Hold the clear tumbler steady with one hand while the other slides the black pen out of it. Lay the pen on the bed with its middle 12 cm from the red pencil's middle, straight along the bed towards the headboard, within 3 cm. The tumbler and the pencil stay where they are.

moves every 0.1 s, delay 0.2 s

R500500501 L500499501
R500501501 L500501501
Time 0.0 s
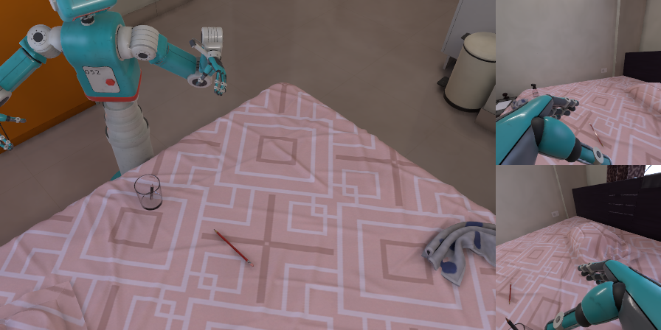C548 R354701456586551496482523404064t510492581i514569582m503570583r492570580l481569568e311714513 L473701502456560434425517565063t510508581i514431582m503430583r492430580l481431568e461730559

R499506501e497503500 L499506501e500506500
R499512501e494508501 L499512501e501512500
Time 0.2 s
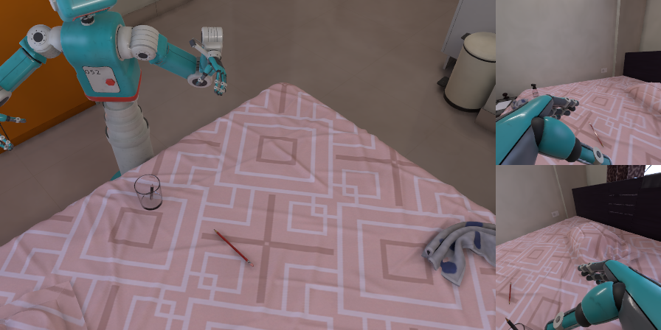C548 R354701456586551496482523404064t510492581i514569582m503570583r492570580l481569568e311714513 L473701502456560434425517565063t510508581i514431582m503430583r492430580l481431568e461730559

R499518501e494514500 L499517501e501517500
R500523501e495518500 L500522500e499521500
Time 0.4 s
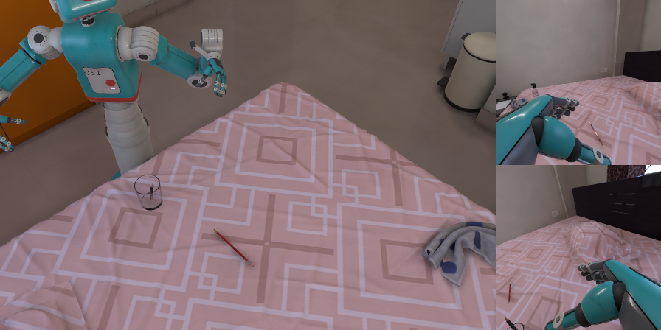C548 R354703456586551496482523404064t510492581i514569582m503570583r492570580l481569568e310714513 L473703502456560434425516565063t510508581i514431582m503430583r492430580l481431568e461731559

R500527501e495521501 L500527501e496524500
R499526501e496521501 L500526501e497524500
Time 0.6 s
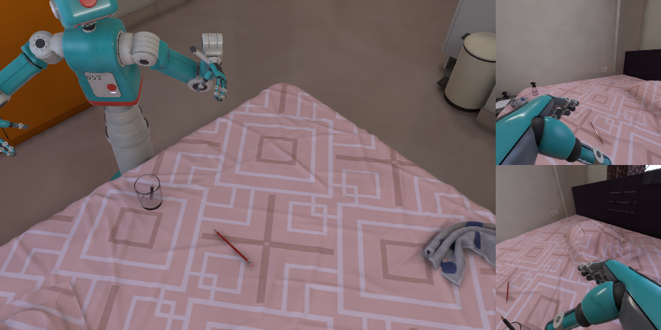C548 R354709456586551496482523404064t510492581i514569582m503570583r492570580l481569568e308719513 L473709502456560434425516565063t510508581i514431582m503430583r492430580l481431568e460737559

R499524501e497521499 L499524501500500500500e498522500
R500522501e498521498 L499522501e499521499
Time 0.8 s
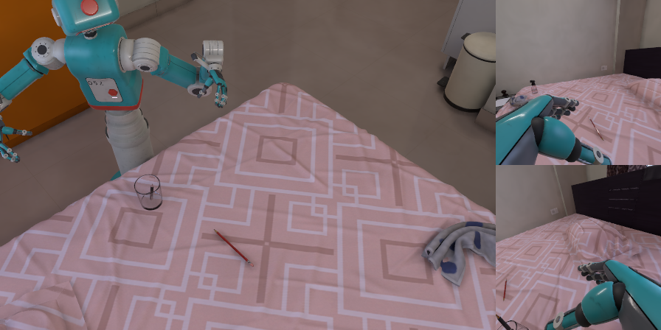C548 R354715456586551496482523404064t510492581i514569582m503570583r492570580l481569568e307724514 L473715502456560434425516565063t510508581i514431582m503430583r492430580l481431568e459743559

R500521501e498520498 L500521501e500520499
R500521501e498520498 L500521501e500520499
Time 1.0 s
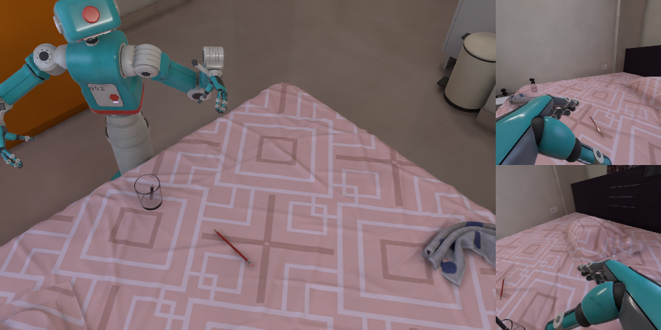C548 R354720456586551496482523404064t510492581i514569582m503570583r492570580l481569568e306729514 L473720502456561434425516565063t510508581i514431582m503430583r492430580l481431568e459747559

R500521501e498520498 L500521501e500520499
R500521501e498521498 L500521501e500520499
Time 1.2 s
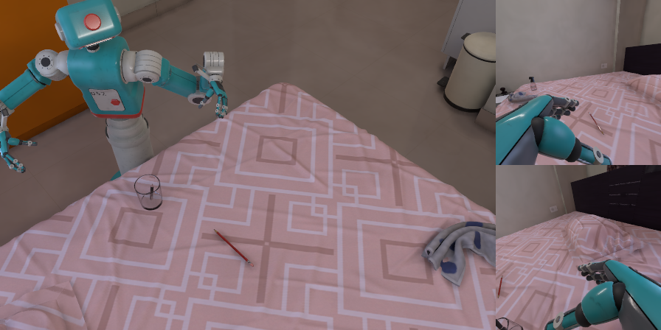C548 R354723456586551496482523404064t510492581i514569582m503570583r492570580l481569568e306731514 L473723502456561434425516565063t510508581i514431582m503430583r492430580l481431568e459749559

R499521501e498521497 L500520501e500520499
R499520501e498520497 L499520501e501519499
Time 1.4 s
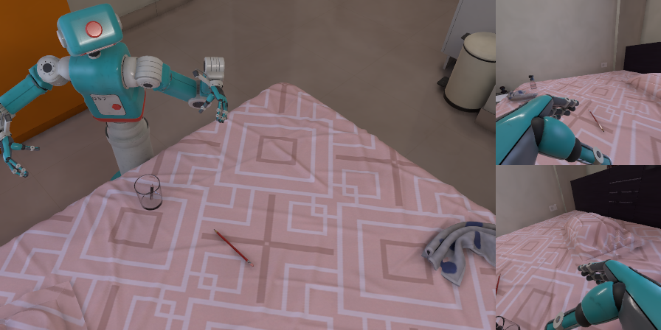C548 R354728456586551496482523404064t510492581i514569582m503570583r492570580l481569568e305735514 L473728502456561434425516565063t510508581i514431582m503430583r492430580l481431568e459754559

R500521501e498521497 L499521501e499521500
R500521502e498521498 L500522501e498521500
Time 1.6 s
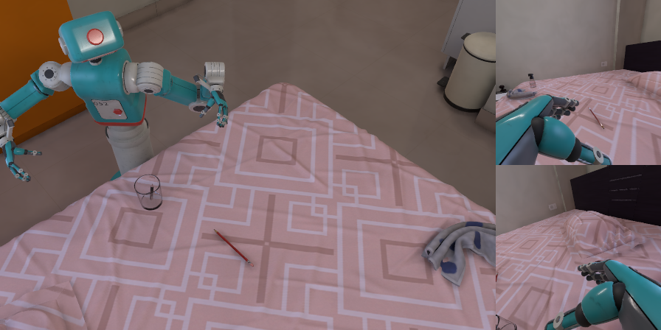C548 R354732456586551496482523404064t510492581i514569582m503570583r492570580l481569568e305739513 L473732502456561434425516565063t510508581i514431582m503430583r492430580l481431568e458759559

R500520502e498520498 L500520502e499519500
R500518502e498519497 L500519502e500518501
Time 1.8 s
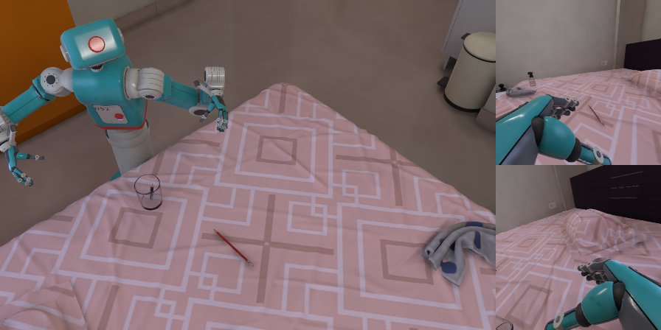C548 R354738456586551496482523404064t510492581i514569582m503570583r492570580l481569568e304746513 L473738502456561434425516565063t510508581i514431582m503430583r492430580l481431568e458765559

R500515501e498519496 L500516501e502517501
R499510501e499515495 L500511501e504512500
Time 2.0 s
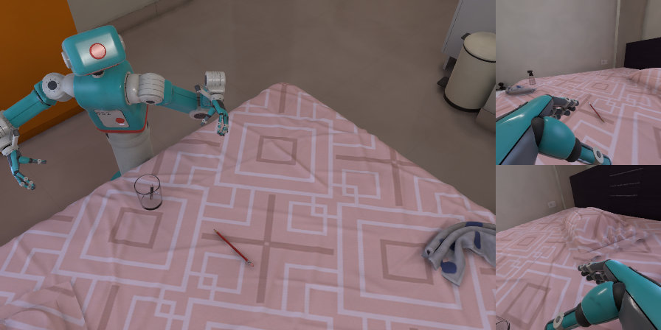C548 R354741456586551496482523404064t510492581i514569582m503570583r492570580l481569568e303748513 L473741502456561434425516565063t510508581i514431582m503430583r492430580l481431568e458767560

Re499507497 Le502506501
R500500502
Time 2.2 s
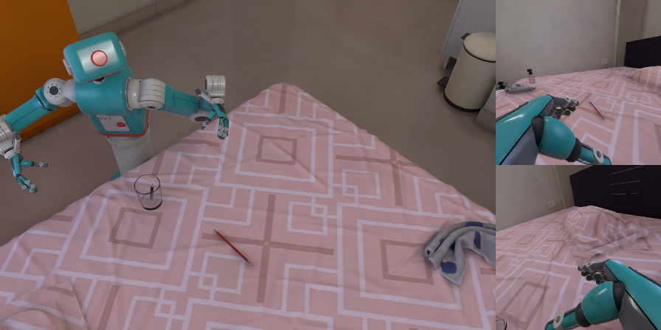C548 R354744456586551496482523404064t510492581i514569582m503570583r492570580l481569568e303752512 L473745502456561434425516565063t510508581i514431582m503430583r492430580l481431568e458771560

L500500502
hold
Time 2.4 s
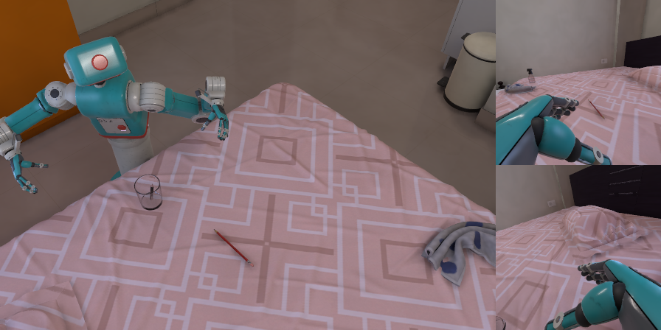C548 R354745456586551496482523404064t510492581i514569582m503570583r492570580l481569568e302754512 L473745502456560434425516565063t510508581i514431582m503430583r492430580l481431568e459773560

hold
hold
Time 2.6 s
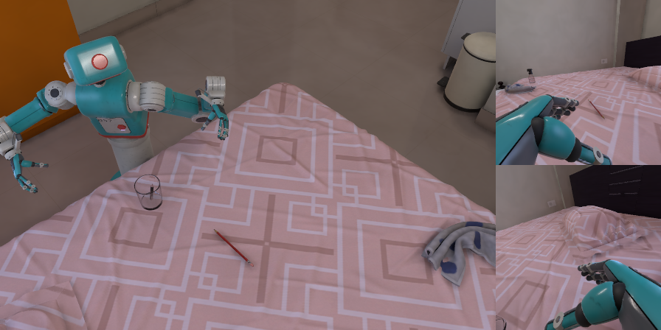C548 R354745456586551496482523404064t510492581i514569582m503570583r492570580l481569568e302753512 L473745502456560434425516565063t510508581i514431582m503430583r492430580l481431568e458772560

Rt500498499i500502499
Rt500493497i500508496m500505498r500503499l500501499
Rt500488493i500514492m500512494r500509496l499505497
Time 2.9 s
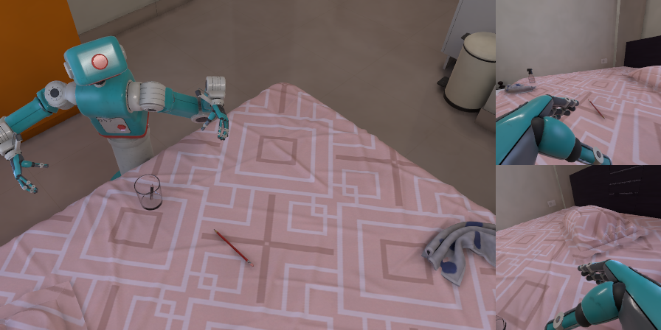C548 R354745456586551496482523404064t510492581i514569582m503570583r492570580l481569568e302753512 L473745502456561434425516565063t510508581i514431582m503430583r492430580l481431568e458773560

Rt500486491i500515490m500515491r500514491l499510493
Rt500490491i500511491m500512491r500514490l499511491
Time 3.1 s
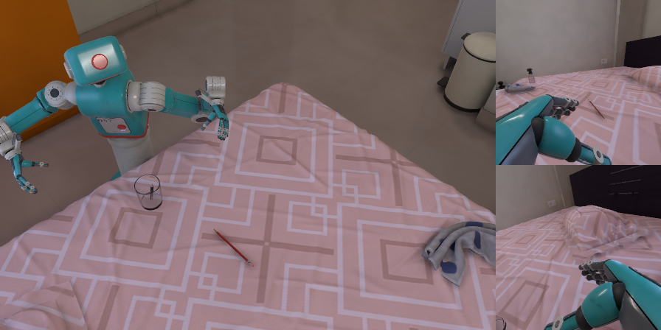C548 R354745456586551496482523404064t510488580i514574580m503572582r492572580l482569568e302753512 L473745502456561434425516565063t510508581i514431582m503430583r492430580l481431568e458773560

Rt500494494m500508493l499510490
Ri500502498r500505496
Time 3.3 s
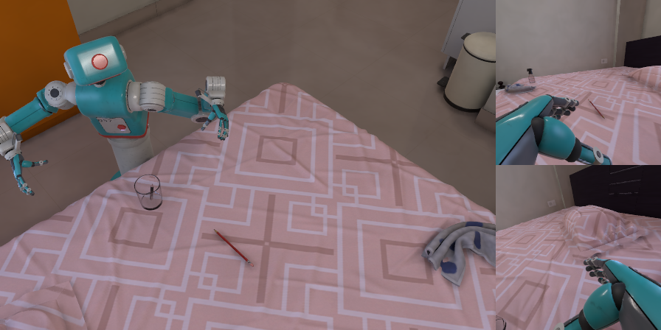C548 R354745456586551496482523404064t510479574i514584574m503583576r492581574l481574564e302753512 L473745502456561434425516565063t510508581i514431582m503430583r492430580l481431568e458773560

Rr500502498l499504495
hold
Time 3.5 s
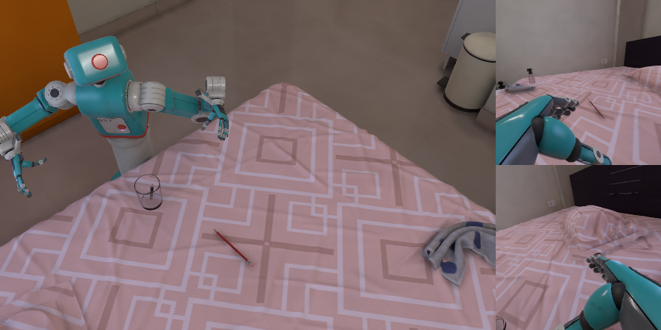C548 R354745456586551496482523404064t510476570i514587570m502587572r492587570l480581557e302753512 L473745502456561434425516565063t510508581i514431582m503430583r492430580l481431568e458773560

hold
Li501500500r500510501l500503502
Lm501500500r500529495l502519504
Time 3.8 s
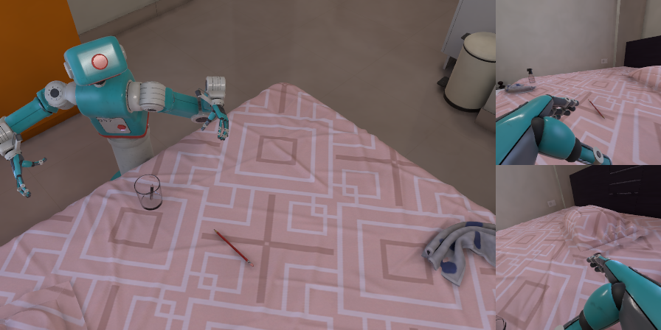C548 R354745456586551496482523404064t510475570i514587570m502588571r492588568l480583555e302753512 L473745502456561434425516565063t510508581i514431582m503430583r492430580l481431568e458773560

Li501500500r501541477l504538494
Li501500500m501500500r502532465l504539475
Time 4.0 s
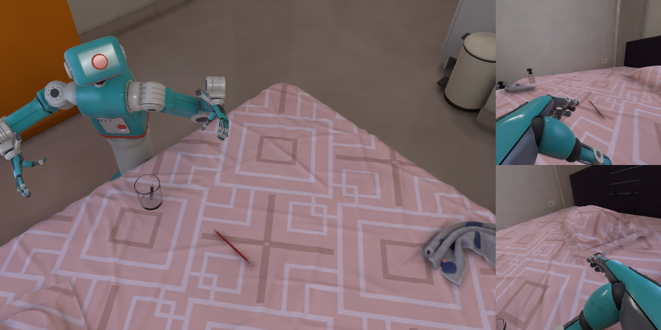C548 R354745456586551496482523404064t510475570i514587570m502588571r492588568l480583555e302753512 L473745502456561434425516565063t510508581i514431582m503430583r492436581l481433569e458773560

Lm501500500r501513471l503522469
Lr500503487l501505478
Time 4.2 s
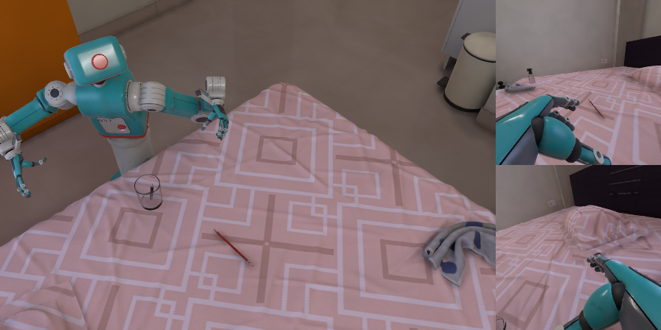C548 R354745456586551496482523404064t510475570i514587570m502588571r492588568l480583555e302753512 L473745502456561434425516565063t510508581i515431582m503430583r492467567l484462568e458773560

Lr500500498l500499491
R500500501 Lt500496501i500503501m500504500r500500497
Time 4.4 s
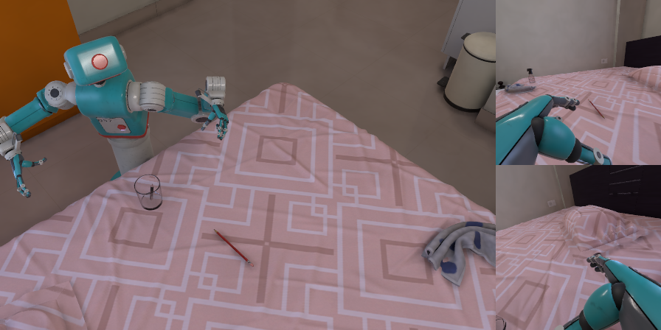C548 R354745456586551496482523404064t510475570i514587570m502588571r492588568l480583555e302753512 L473745502456561434425516565063t510508581i515431582m504430583r493473547l486475545e458773560

R502501502 L499499495500501497500t500486501i500514501m500512500
R505502502499499499500 L498499486502503494500m500512500
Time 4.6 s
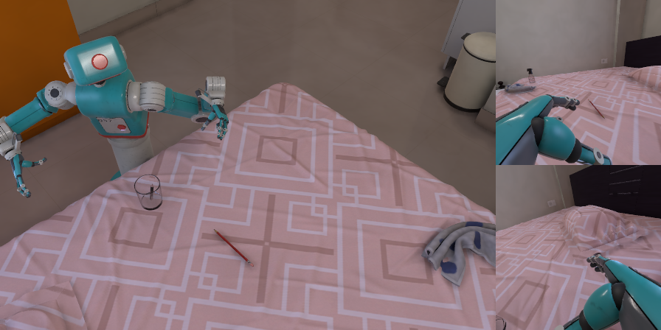C548 R354745456586551496482523404064t510475570i514587570m502588571r492588568l480583555e302753512 L473745502456561434425516565063t510508581i516431582m504430583r493474547l486474540e458773560

R508504502499498499500 L497499479504506491500t500490500m500510500
R510506502499498499500 L496499475505507488500t500493500i500500499l500500499
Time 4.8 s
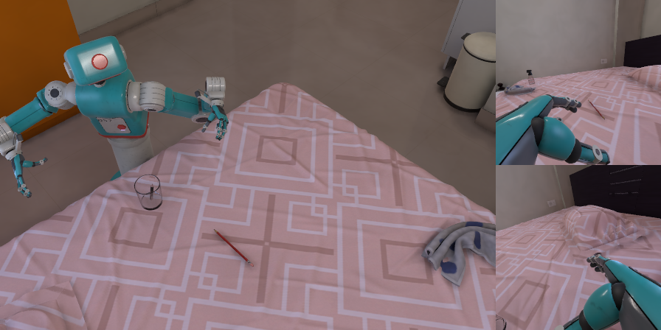C548 R355745456586551496482523404064t510475570i514587570m502588571r492588568l480583555e302754512 L473745501457562434427518565051t510499583i516440584m504438583r493473544l486474540e459772560

R511507502499497499500 L494499473505508486500t500498500i500500499
R512508503499496499500 L492499473505508485500t501487498i500505499m500506499
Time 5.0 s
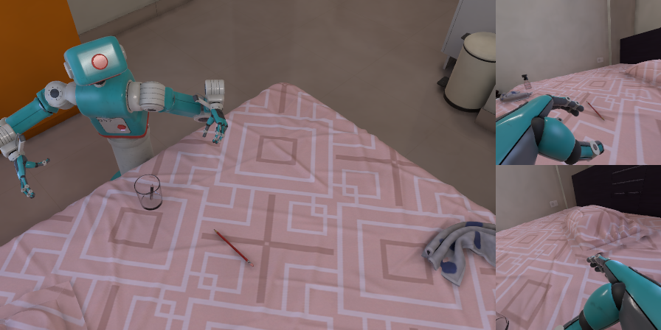C548 R357746457586550497484522404064t510475570i514587570m502588571r492588568l480583555e303754512 L472745496458567439431521570040t510494582i516445583m504443583r493473544l486474540e462770558

R514508503498496498500 L489499475506508485500t500501500i500502500m500501500
R515509503498496498500 L487499477506509485500l501500501
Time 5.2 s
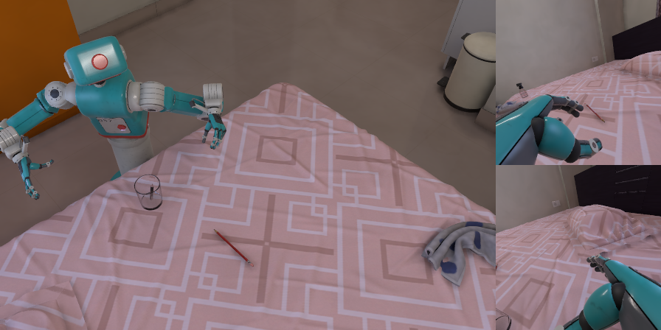C548 R359748457587550499486522403064t510475570i514587570m502588571r492588568l480583555e304756511 L471746490462574444438525575037t510491583i516444583m504445583r493473543l486474539e465767556

R517511503498495498500 L486498479506509485500
R518512503498494498500 L484498481506508485500t500503500
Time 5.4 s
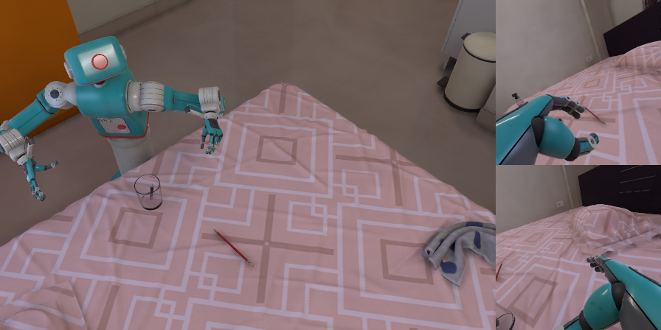C548 R363751458588548501490520403064t510475570i514587570m502588571r492588568l480583555e305758511 L468746483469582451448528581033t510490582i516446583m504447583r493473543l486474539e470761552

R518512503497494497500 L483498483506508485500
R518511503497494497500 L482498484506509485500
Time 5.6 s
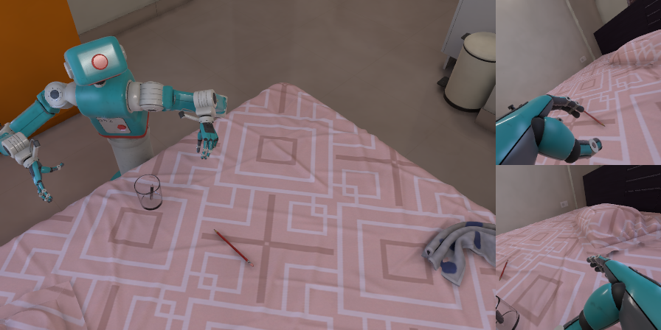C548 R366753458588547503494519402064t510475570i514587570m502588571r492588568l480583555e306759510 L466746480474586456454529584036t510492583i516446583m504446583r493473544l486474540e472759550

R518512503498494498500 L481498485506509485500
R518512502498494498500 L481498486505509485500
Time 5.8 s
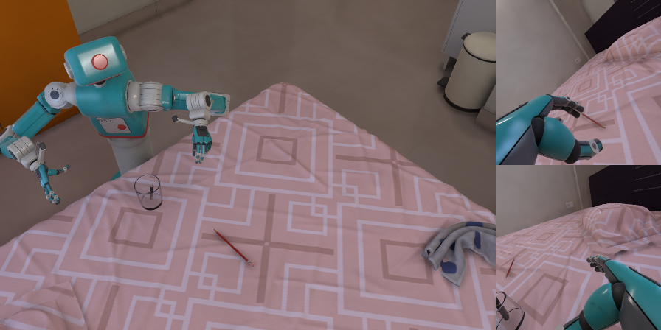C548 R371756459589545507500517401064t510475570i514587570m502588571r492588568l480583555e309763510 L461746475483591463466530589037t510492582i516446583m504446583r493473544l486474540e476752545

R518512503497493497500 L480498487505509485500
R518512503497493497500 L479497489506508485500
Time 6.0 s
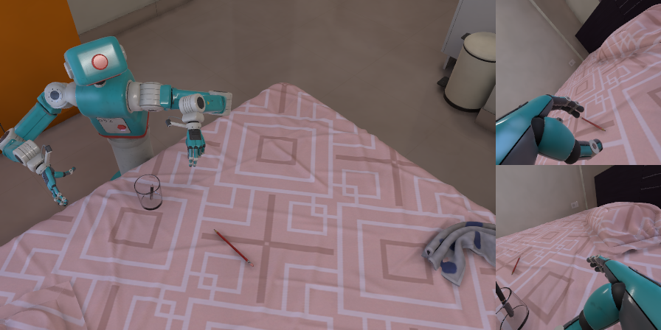C548 R374758459589544510503516401064t510475570i514587570m502588571r492588568l480583555e310764509 L458745473490594466473530591037t510493582i516446583m504446583r493473544l486474540e477749542

R518511503497493497500 L478497490506508485500
R519511503497493497500 L478497490506509485500
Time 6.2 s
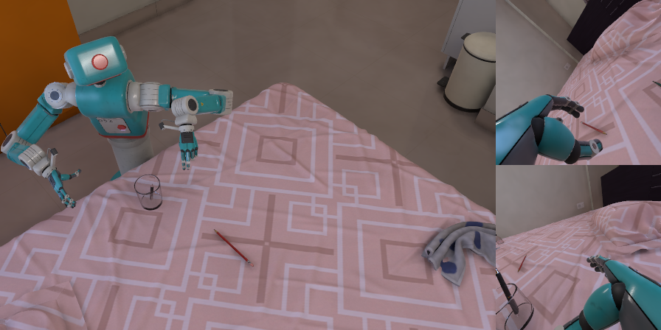C548 R378760459589543513508513401064t510475570i514587570m502588571r492588568l480583555e312766509 L454745470498596471482528594037t510493582i516446583m504446583r493473544l486474540e478744538

R519512503498493497500 L477498492506509485500
R518511503498494497500 L476499494506509485500
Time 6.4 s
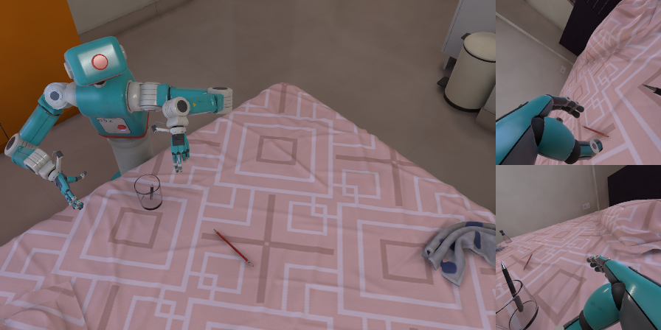C548 R382763460590541517514511402064t510475570i514587570m502588571r492588568l480583555e314768508 L450745468507597475491526596037t510493582i516446583m504446583r493473544l486474540e478738533

R518511504497494497500 L475499495506509485500
R518511504497494498500 L474499496506508485500
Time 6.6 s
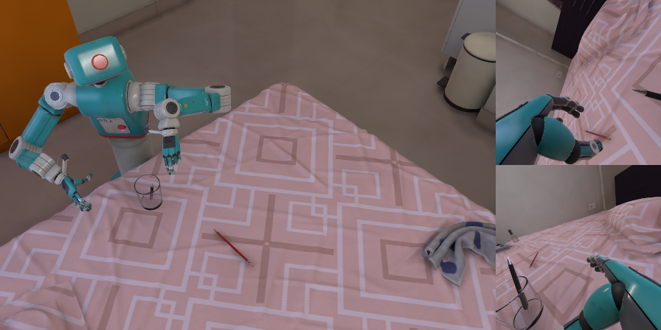C548 R387766461590539522520509402064t510475570i514587570m502588571r492588568l480583555e318771507 L444745466519596480502520598037t510493582i516446583m504446583r493473544l486474540e476729526

R518511504498494498500 L473500498506508485500
R518510504498494498500 L473501500506509485500e481479473
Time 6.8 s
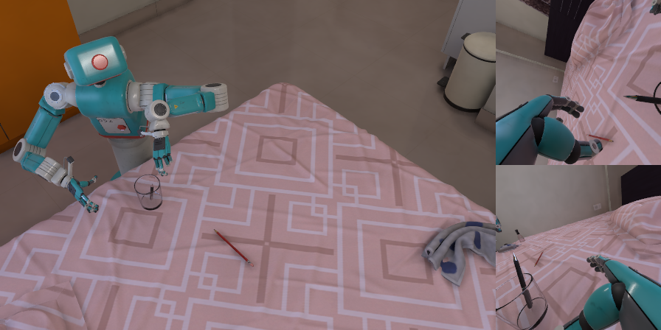C548 R390768461589538524523507403064t510475570i514587570m502588571r492588568l480583555e319772507 L441744465526595482508516598037t510493582i516446583m504446583r493473544l486474540e475726523

R517509504498495498500 L473502502506509485500
R516508504498496498500 L472503503506509485500
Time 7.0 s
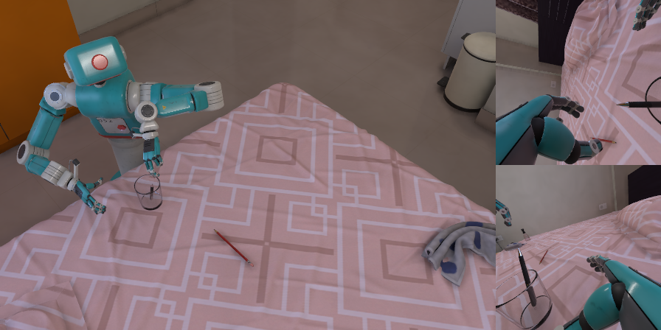C548 R394770462589537528528505404064t510475570i514587570m502588571r492588568l480583555e322774506 L435745464536592484516511598037t510493582i516446583m504446583r493473544l486474540e472720518

R514507505498496498500 L471504504506509485500
R513506505499496498500 L471505505506509486500
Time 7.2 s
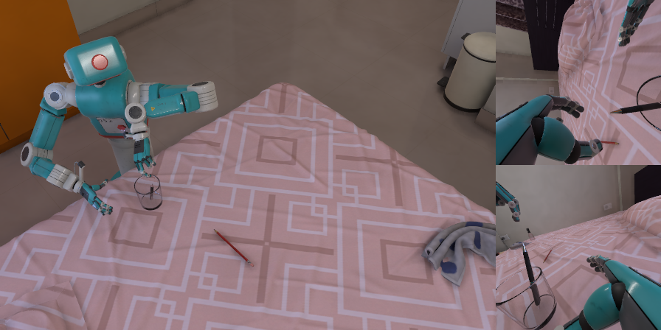C548 R398772462588536530531503405064t510475570i514587570m502588571r492588568l480583555e325775506 L430745465545588486523504597037t510493582i516446583m504446583r493473544l486474540e467716512

R512505505499497499500 L472507505505508487500
R511504504499498499500 L475510505505507487500
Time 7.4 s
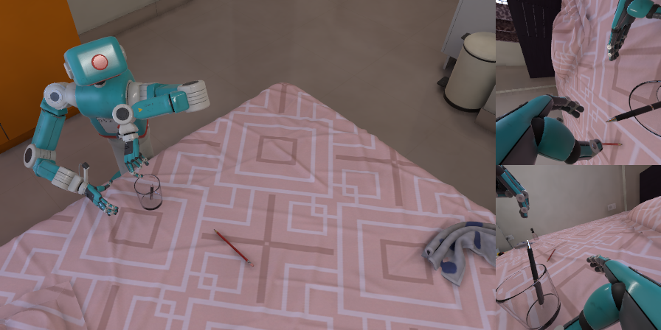C548 R401774463588535532534502406064t510475570i514587570m502588571r492588568l480583555e327776506 L424746465554583486530497595037t510493582i516446583m504446583r493473544l486474540e462712507

R509503504499498499500 L484512503505506489500
R507503504 L495513502504505492500
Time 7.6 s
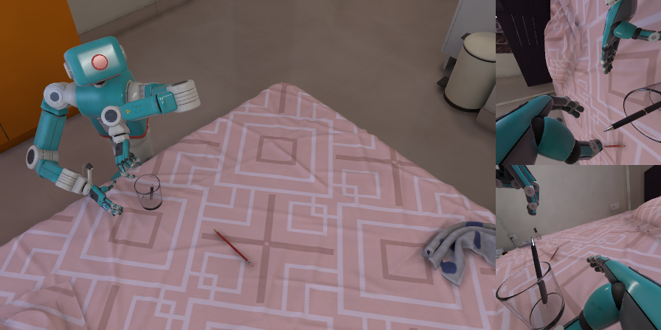C548 R404775464587535534536501407064t510475570i514587570m502588571r492588568l480583555e329777505 L418748466561578486534490593037t510493582i516446583m504446583r493473544l486474540e455708503

R505502503 L501510501502503496500
R502500502
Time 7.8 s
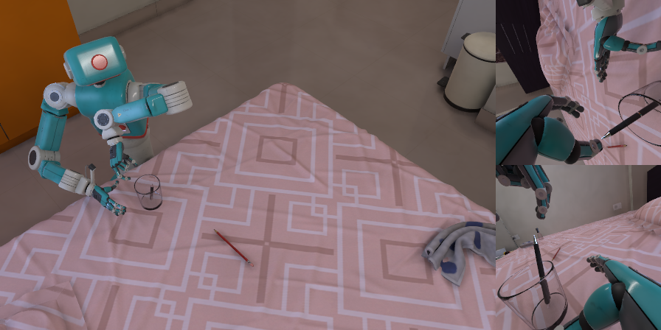C548 R405776465587534535537500407064t510475570i514587570m502588571r492588568l480583555e331778505 L416750466566573486537484591037t510493582i516446583m504446583r493473544l486474540e450707500

hold
hold
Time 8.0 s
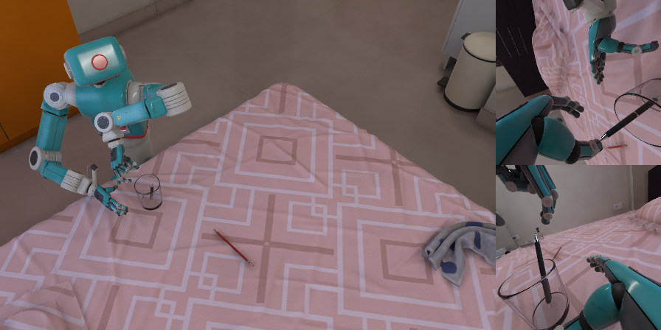C548 R406777465587534535537500407064t510475570i514587570m502588571r492588568l480583555e331778505 L416752466568572486538482591037t510493582i516446583m504446583r493473544l486474540e449707499

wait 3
R500498502 L500499502
hold
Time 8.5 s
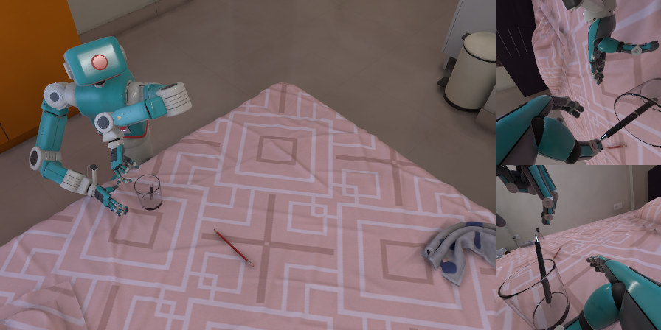C548 R406777465587534535537500407064t510475570i514587570m502588571r492588568l480583555e331778505 L416752466568572486538482591037t510493582i516446583m504446583r493473544l486474540e449707499

hold
hold
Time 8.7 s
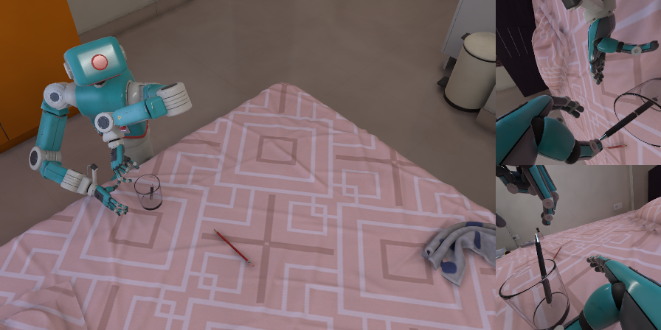C548 R406776465587534535537500407064t510475570i514587570m502588571r492588568l480583555e331778505 L416752467568572486538482591037t510493582i516446583m504446583r493473544l486474540e449707499

R505502503 L505506500500500499500t500496500i500502500m500502500
R511504505499499500500 L512513498t501479496i499510499m500510498r500500499l500500499e510512498
R514506507 L517517497t500490499i500505500m500505499r500501500e514517499
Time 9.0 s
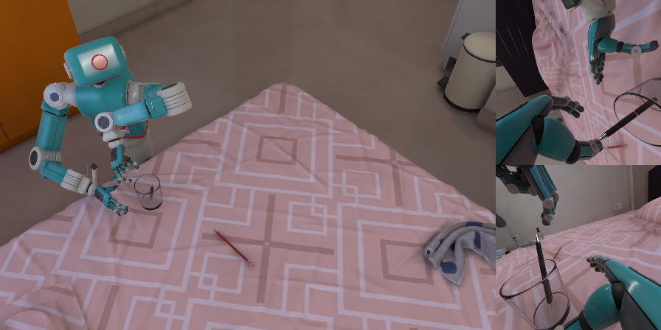C548 R406776465587534535537500407064t510475570i514587570m502588571r492588568l480583555e332778506 L416753467568572486538482591037t510492582i516446583m504446583r493473544l486474540e450708499

R515506507 L519519497500500499500t500503500i501500500m500500501l500501500
R514505507 L518518498i501496500m500496501l500500501
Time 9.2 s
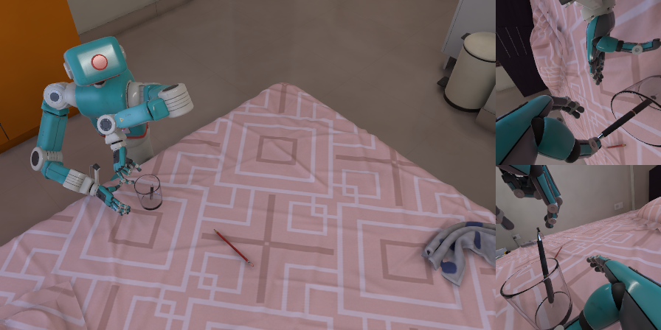C548 R408777466587535535538500407064t510475570i514587570m502588571r492588568l480583555e333779505 L419755466568572486538481590028t510487582i515449583m504449582r493473543l486474539e451709499

R512504506 L515515498
R509503505 L511512499i500499500r500499500
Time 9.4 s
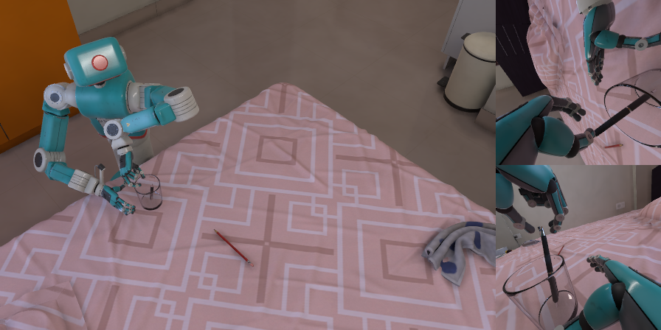C548 R412779467587535536538500408064t510475570i514587570m502588571r492588568l480583555e335780506 L423759465569571486538481590020t510482581i515451583m504451582r493474543l486474539e454713499

R507502504 L508508499t500501500
L504504500
